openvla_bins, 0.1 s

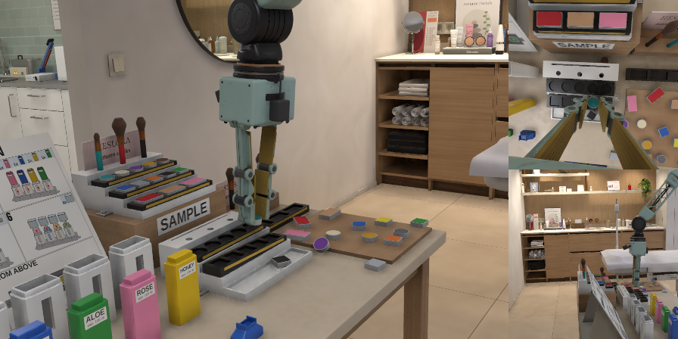R 0 71 1142, -3 97 24, 65 -16 74, 28. Camera 455, -5 -97 -25

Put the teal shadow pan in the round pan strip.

112 132 115 127 124 129 26
